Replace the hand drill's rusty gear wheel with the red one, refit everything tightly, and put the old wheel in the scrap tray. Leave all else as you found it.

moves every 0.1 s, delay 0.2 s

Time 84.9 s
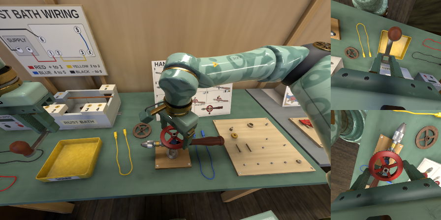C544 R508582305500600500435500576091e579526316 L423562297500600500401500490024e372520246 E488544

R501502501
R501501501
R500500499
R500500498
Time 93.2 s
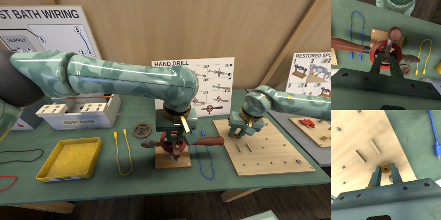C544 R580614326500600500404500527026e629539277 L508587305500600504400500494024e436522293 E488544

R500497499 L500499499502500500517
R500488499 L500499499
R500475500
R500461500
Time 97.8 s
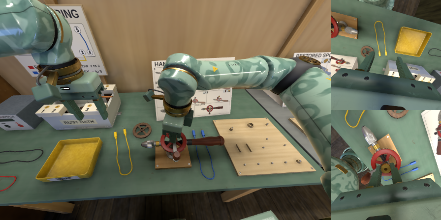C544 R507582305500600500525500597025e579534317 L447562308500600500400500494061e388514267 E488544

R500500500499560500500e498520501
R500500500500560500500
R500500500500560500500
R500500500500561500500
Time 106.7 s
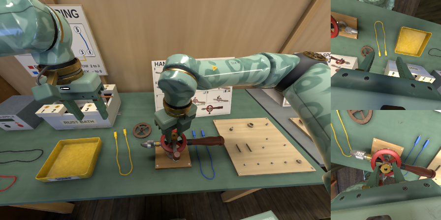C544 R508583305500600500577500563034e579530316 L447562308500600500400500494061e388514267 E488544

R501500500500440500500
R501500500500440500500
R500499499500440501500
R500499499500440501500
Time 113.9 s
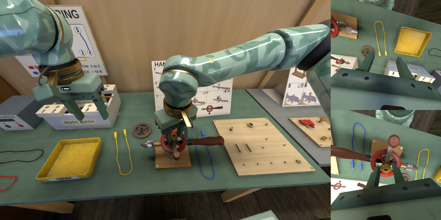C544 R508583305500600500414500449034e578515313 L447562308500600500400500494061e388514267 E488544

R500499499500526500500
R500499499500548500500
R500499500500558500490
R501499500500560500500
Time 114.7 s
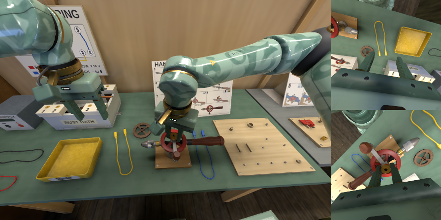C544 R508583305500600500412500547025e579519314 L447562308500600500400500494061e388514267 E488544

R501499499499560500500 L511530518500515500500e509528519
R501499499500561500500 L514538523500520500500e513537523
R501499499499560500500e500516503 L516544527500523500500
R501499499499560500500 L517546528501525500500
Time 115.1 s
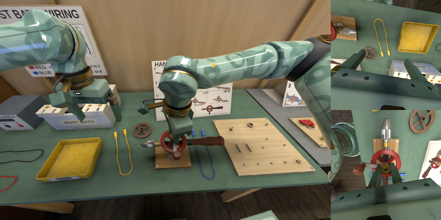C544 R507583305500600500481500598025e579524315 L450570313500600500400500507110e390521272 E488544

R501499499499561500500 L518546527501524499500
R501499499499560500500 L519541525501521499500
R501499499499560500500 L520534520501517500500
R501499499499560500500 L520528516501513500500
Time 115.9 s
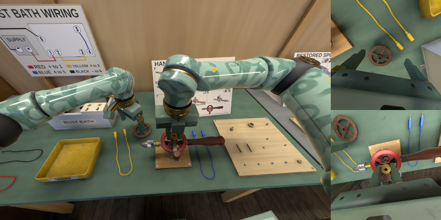C544 R508583305500600500600500497025e579535317 L465601332500600499420500559110e409548287 E488544

R500499499500560501500 L510507504501503499500
R500499499500560501500
R500499499500560501500
R500499499500556501500
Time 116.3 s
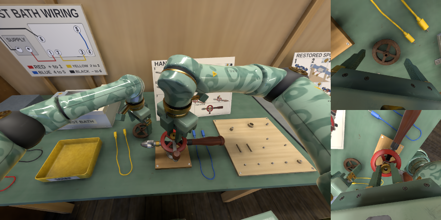C544 R508583305500600500559500419025e578541317 L472607336500600500425500566110e416553289 E488544

R500499499500535500500
R500499499500512500500
hold
hold
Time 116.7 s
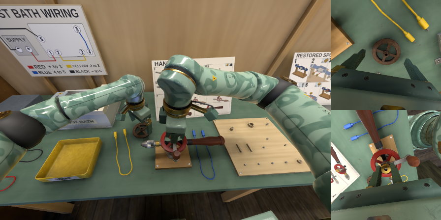C544 R508583304501600500488500401025e576547317 L472607336500600500425500566110e416553289 E488544

R500499500500500500510
R500499500500495500509
R500499499500475500500
R500500499500455500500
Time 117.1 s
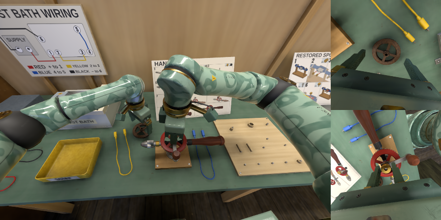C544 R507583305500600500487500401035e576547317 L472607336500600500425500566110e416553289 E488544

R501500499500445500500e504488499
R501499499500443500500
R500499500500443500500
R500500500500443500500
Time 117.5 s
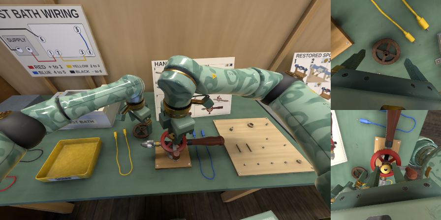C544 R508583305500600500551500414034e577543317 L472608336500600500425500566110e416553289 E488544

R500499500500443500500
R500499499500443500500
R500499499500444501500
R500499499500443501500
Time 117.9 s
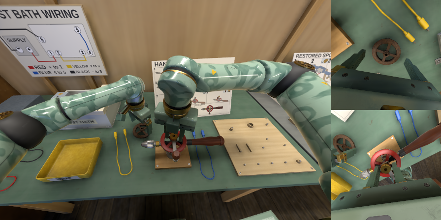C544 R508584305501600500596499472034e578536317 L472608336500600500425500566110e416553289 E488544

R500499500501443500500
R500499500501443500500
R500500499500443500500
R500500499500443500500
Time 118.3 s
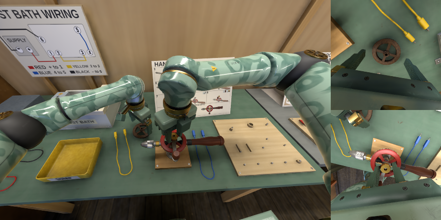C544 R508583305500600500578500563034e579530316 L472608336500600500425500566110e416553289 E488544

R500499499500443500500
R500499499500443500500 L500501499500500500497
R500499500500443500500 L500507500
R500499500500442500500 L500513501
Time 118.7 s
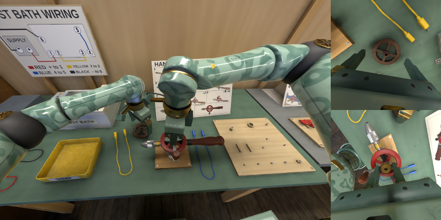C544 R508583305501600500504500600034e579525315 L472608336500600500425500566110e416553289 E488544

R500499500500443500500 L500514501
R500500499500443500500 L500512500
R500500499500442500500 L500511499
R500499499500443500500 L500509499
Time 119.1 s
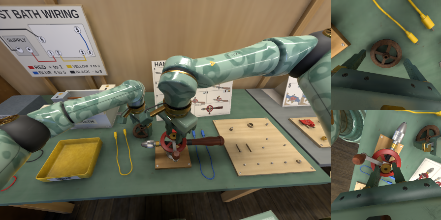C544 R508583305500600500435500576034e579520314 L472612336500600500425500566107e417556288 E488544

R500499500500443500500 L500505500
R500499500500446500500 L500501500500500500474
R500499499500467500500
R501500499500489500466
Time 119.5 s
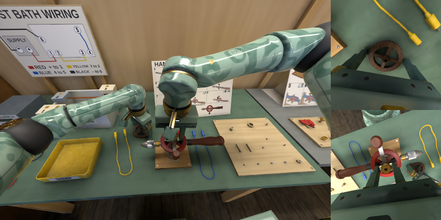C544 R508583305500600500400500490034e578517314 L472616336500600500425500566106e417558288 E488544

hold
R500500500500505500500
R500500500500526500500
R500500500500547500500 L500498499
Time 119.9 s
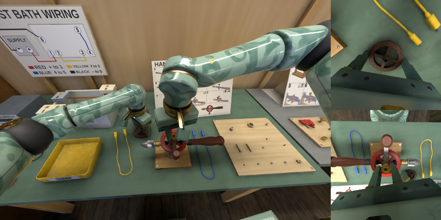C544 R508583305500600500404500471026e578516313 L472616336500600500425500566091e418558288 E488544

R500500500500557500500 L499490498
R501500500500559500500 L496481496
R501500500500559500500 L487474488
R501500500500559500500 L479471479
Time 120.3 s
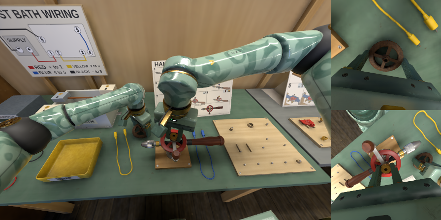C544 R507583305500600500408500539026e578518314 L471614336500600500425500566091e417557288 E488544

R501500500500560500500 L471473472
R501500499500560500500e502514503 L466478469
R501500499500559500500 L464484467
R501500499499559500500 L462487467e461494472
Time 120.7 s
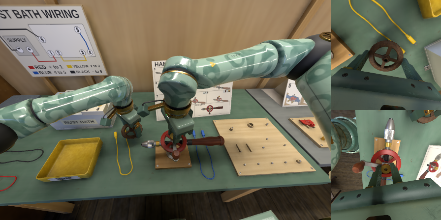C544 R507584305500600500472500596026e579522315 L461603326500600501425500566091e405550284 E488544

R501500499500560500500 L460490467499498501500
R501500499500560500500 L459493469499496501500
R501500499499559500500 L458495472499493500500
R501500499499559500500 L458497475499491500500
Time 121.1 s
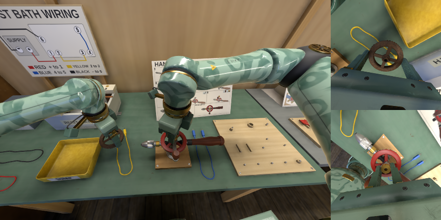C544 R507584305500600500557499582026e579527316 L445599313500600501424500564091e388547272 E488544

R501500499500559500500 L458499479499489501500
R501500499500560500500 L457501481500486501500
R501500499500560501500 L457503482500485500500
R501500499500559501500 L460504484500486500500
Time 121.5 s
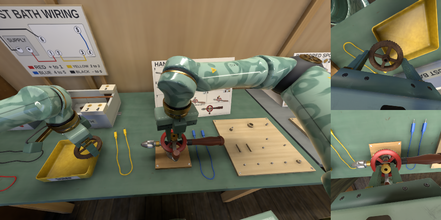C544 R508584305501600500598499520026e579533317 L429598304500600500417500555091e375545256 E488544

R501500499500557500500 L471509489499490501500
R501500499499555500500 L485513494499494501500
R501500500499553500500 L495509498
R501500500500553500500
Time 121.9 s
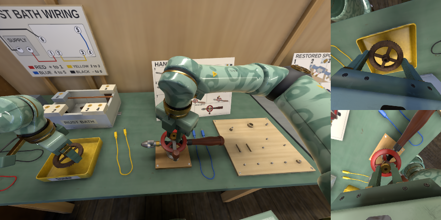C544 R508584305500600500573500432026e579539317 L412602298500600500407500537091e368545241 E488544

R500500499500551500500
R500500499500549500500
R500500499500531500500
R500500499500513500500
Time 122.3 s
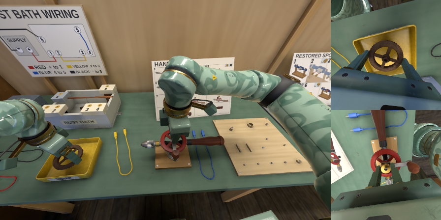C544 R507584305500600500514500401026e577545317 L411604297500600500407500536091e367546240 E488544

hold
hold
R501500499500500500514 L499509500
R501498499 L498518500
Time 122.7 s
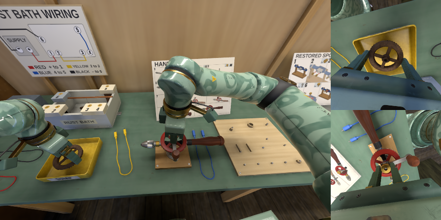C544 R507584305500600500487500401026e577547317 L411604297500600500407500536091e367546240 E488544

R501487500 L498522500
R503473501500500500520 L499519500
R514462502 L500515500
R527457504 L500509499
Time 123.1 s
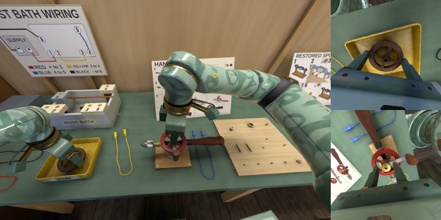C544 R508580305500600500487500401055e577546317 L410611298500600499407500536091e368549240 E488544

R539460506e534477489 L500504499
R545466507e540481484 L500501499500500500513
R538476506e534484484
R526484504
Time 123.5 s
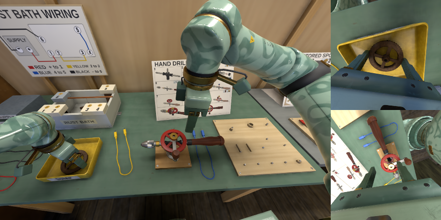C544 R520563307499600500487500401060e586535315 L410615298500600500407500536097e368551240 E488544

R513492502
hold
hold
R500500500
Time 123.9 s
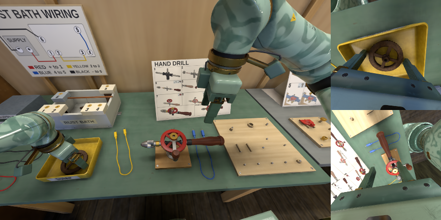C544 R530557309499600500487500401060e597530309 L410615298500600500407500536104e368551240 E488544

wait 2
L500487500
L500473500
L501460500
L501452500
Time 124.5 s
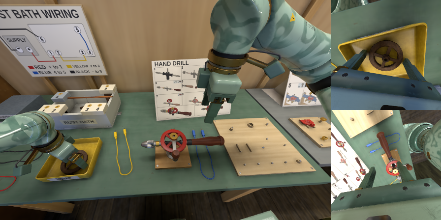C544 R530557309500600500487500401060e597530309 L410613298500600500407500536104e368550240 E488544

L500447500500500500500
L500447500
L500457499
L500471499
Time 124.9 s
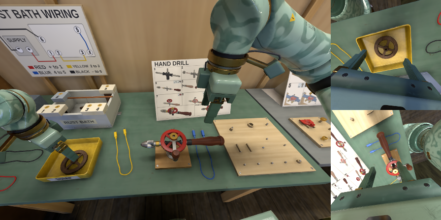C544 R530557309500600500487500401060e597530309 L410594298500600500407500536104e367542240 E488544

L500485500
hold
hold
hold
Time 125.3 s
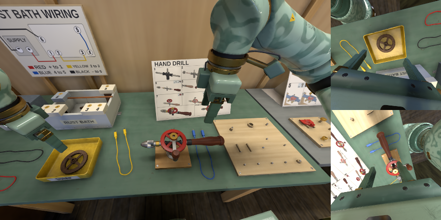C544 R530557309500600500487500401060e597530309 L410580298500600500407500536104e367536240 E488544

hold
hold
hold
hold
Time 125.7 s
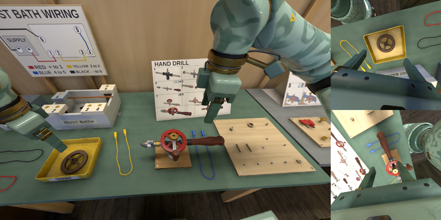C544 R530557309500600500487500401060e597530309 L410580298500600500407500536104e367536240 E488544

hold
hold
hold
hold
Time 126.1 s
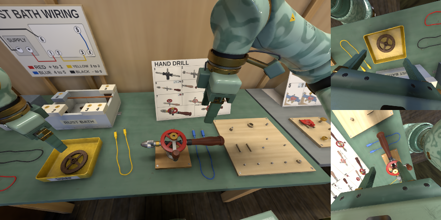C544 R530557309500600500487500401060e597530309 L410580298500600500407500536104e367536240 E488544

done
